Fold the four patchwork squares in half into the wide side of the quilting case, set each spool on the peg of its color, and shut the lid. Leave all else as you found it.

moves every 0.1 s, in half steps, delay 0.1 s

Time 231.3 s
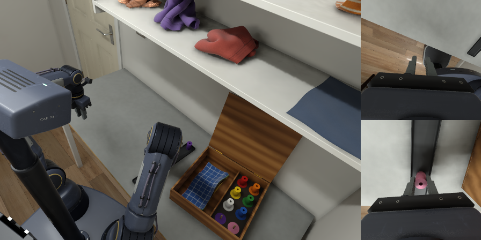C545 R492750411500600499580499440028e498634359 L402702445500600500587500451023e365625379

R501440498
R507432494
R520428482
R535432469
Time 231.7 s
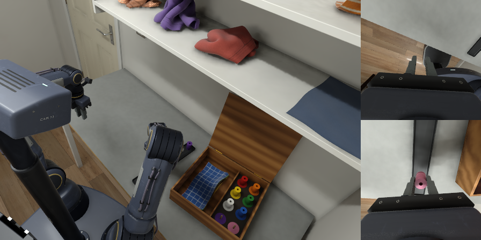C545 R492738411500600499580499440028e499630351 L402702445500600500587500451023e365625379

R553446453
R568464442500500500500
R579482435
R580494433
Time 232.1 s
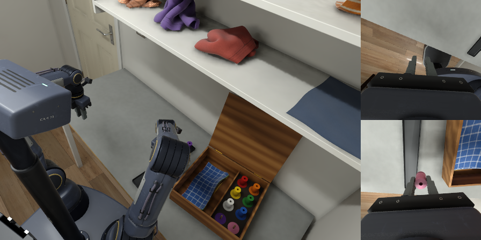C545 R502727403500600500580500440028e503626337 L402702445500600500587500451023e365625379

R578500433
R578500433
R578498433
R580498433
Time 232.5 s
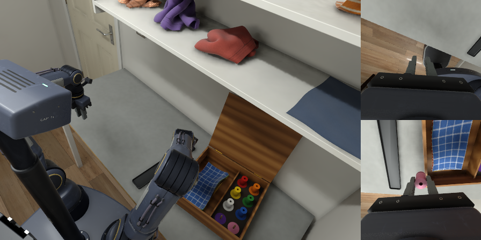C545 R519727389500600500580500440028e507625325 L402702445500600500587500451023e365625379

R577500436
R578500433
R578498433
R580498433
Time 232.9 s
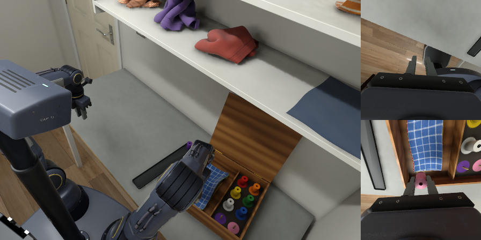C545 R535727376500600499580500440028e508625317 L402702445500600500587500451023e365625379

R578500433
R580500433
R579498435
R578498433
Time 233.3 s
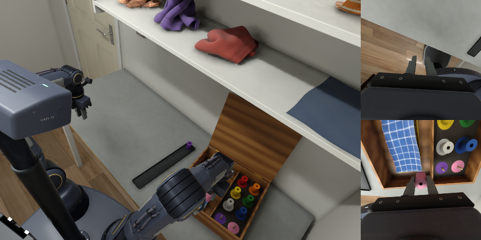C545 R552727362500600500580500440028e509625313 L403702445500600500587500451023e365625379

R573500437
R572502439
R563506446
R555512453
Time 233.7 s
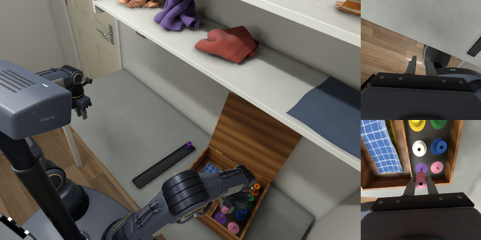C545 R568727349500600499580500440028e512626314 L403702445500600500587500451023e365625379

R543522462
R531528472
R518528482
R509528489
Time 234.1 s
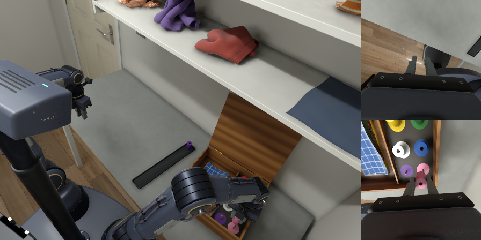C545 R578731342500600499580500440028e517629317 L403702445500600500587500451023e365625379

R501520496
R499512498
R498504499
hold
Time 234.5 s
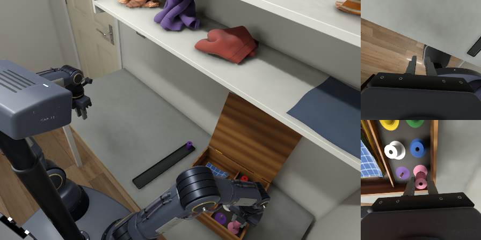C545 R579736340500600499580500440028e520630319 L403702445500600500587500451023e365625379

hold
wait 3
R498498501
hold
hold
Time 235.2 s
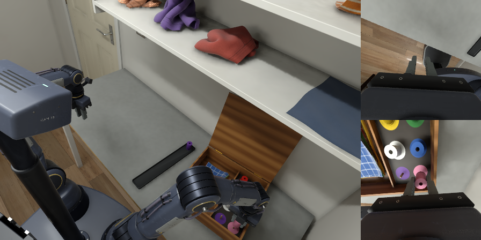C545 R579736341500600499580500440028e520630319 L403702445500600500587500451023e365625379

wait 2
R497502497
R497506497
R498510499
R498510499
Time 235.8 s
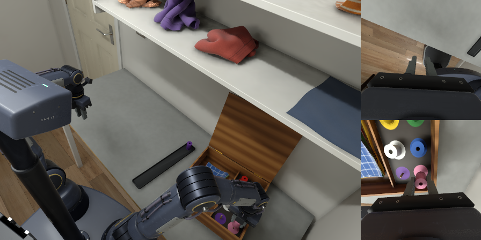C545 R579737340500600499580500440028e520630319 L403702445500600500587500451023e365625379

R498510499
R498508499
R498510499
R499510498
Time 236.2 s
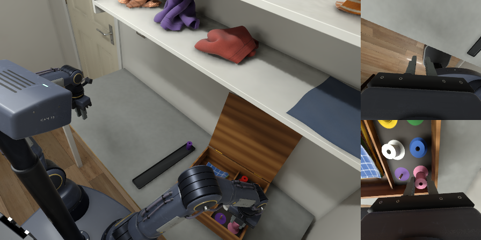C545 R578739340500600499580500440028e521631320 L403702445500600500587500451023e365625379

R499510498
R498508501
R498508501
R498510499
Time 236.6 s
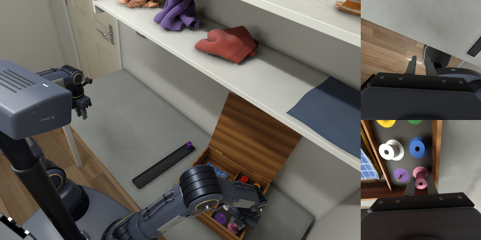C545 R578741340500600499580500440028e522632321 L403702445500600500587500451023e365625379

R499510498
R499510498
R499508498
R498510499
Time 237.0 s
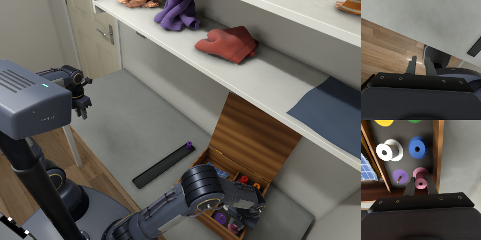C545 R579744340500600499580500440028e524633322 L403702445500600500587500451023e365625379

R498510501
R500508500
R499498498
hold
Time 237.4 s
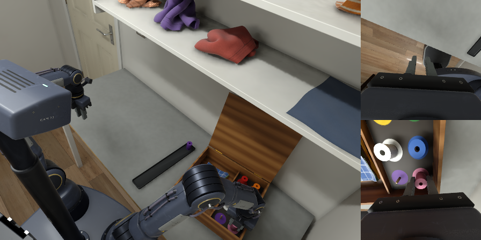C545 R578745340500600499580500440028e524633322 L402702445500600500587500451023e365624379

hold
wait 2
R498498499500500500510
hold
hold
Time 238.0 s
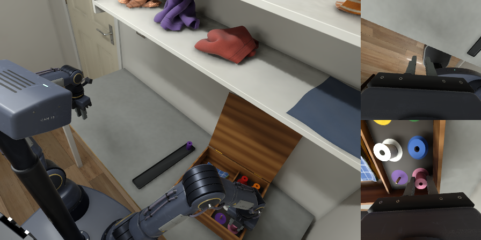C545 R578745340500600499580500440028e524633322 L403702445500600500587500451023e365625379

hold
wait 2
R500496500
R500490500
R498480499
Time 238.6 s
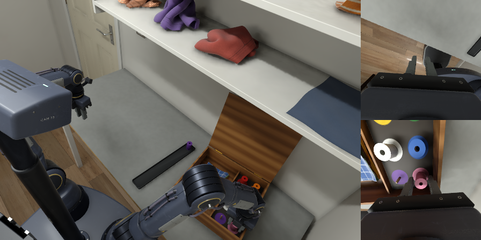C545 R578745340500600499580500440038e524633322 L403702445500600500587500451023e365625379

R498472499
R498460501
R497454505
R490454522
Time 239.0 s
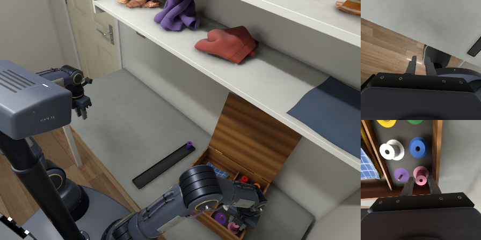C545 R578740341500600499580500440038e521631320 L403702445500600500587500451023e365625379

R481462543
R473472564
R468484576
R467494585
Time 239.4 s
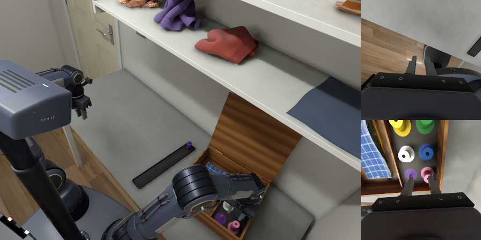C545 R575732349500600499580499440038e518629319 L403702445500600500587500451023e365625379

R464496592
R463498592
R462498590
R463500594
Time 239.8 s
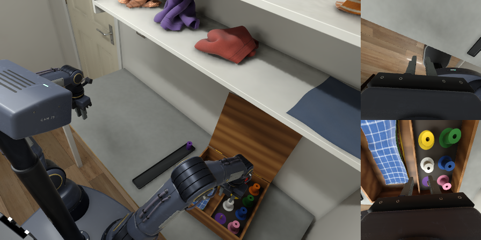C545 R568731367500600499580499440038e517630326 L403702445500600500587500451023e365625379

R464500592
R463500594
R463498592
R463498592
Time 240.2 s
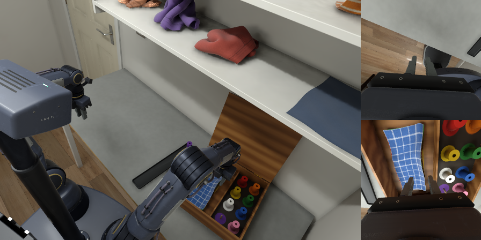C545 R561731387500600499580499440038e517632336 L403702445500600500587500451023e365625379

R463498592
R463500594
R463500594
R464498590
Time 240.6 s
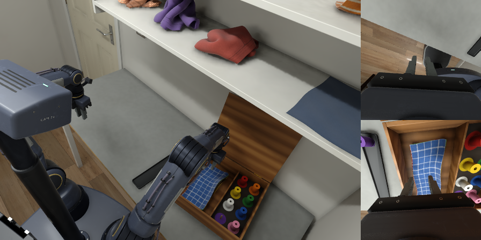C545 R553731407500600499580499440038e516636349 L402702445500600500587500451023e365625379

R463498594
R463498594
R463500592
R465502587
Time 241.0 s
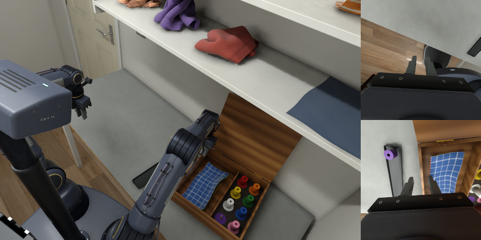C545 R545731427500600499580499440038e514642362 L402702445500600500587500451023e365625379

R467506580
R471512573
R478522561
R484530544
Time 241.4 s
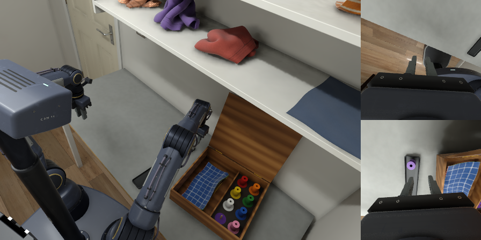C545 R538732444500600499580499440038e511652374 L402702445500600500587500451023e365625379

R488536531
R492534517
R496530507
R500520500
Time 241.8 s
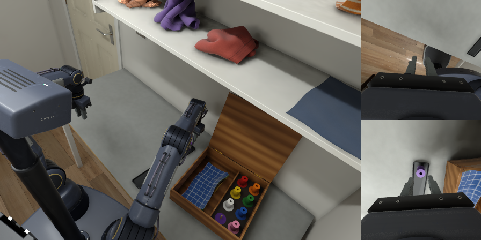C545 R536739451500600499580499440038e510660381 L402702445500600500587500451023e365625379

R501514498
hold
hold
R499498498
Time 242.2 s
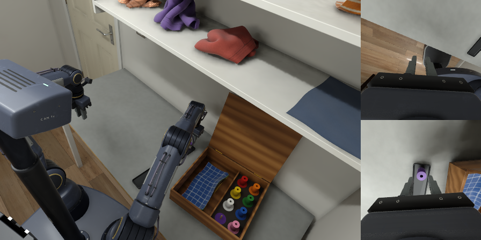C545 R536743452500600499580499440038e510661382 L402702445500600500587500451023e365625379

hold
R499500498
R501506496
R501512496
R501522498
R501530498
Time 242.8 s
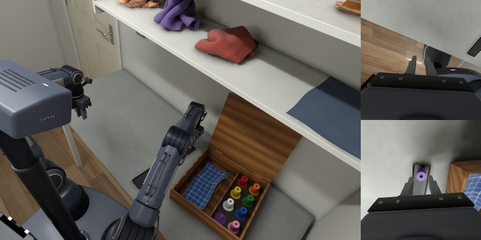C545 R536744451500600499580499440038e510661382 L402702445500600500587500451023e365625379

R501534496
R499532496
R499526498
R499518498
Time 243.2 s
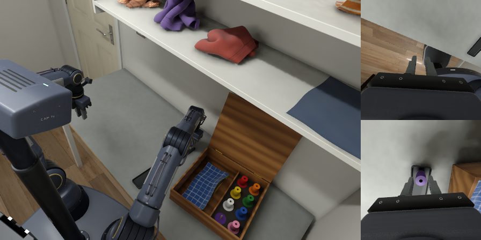C545 R536751451500600499580499440038e511664383 L402702445500600500587500451023e365625379

R501510498
R499502498
hold
R499498498
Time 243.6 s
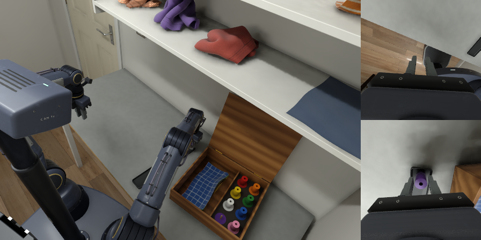C545 R536754451500600499580500440038e511665384 L402702445500600500587500451023e365625379

hold
hold
R501498498
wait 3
R501500498500500500495
hold
hold
R499498496500500500495
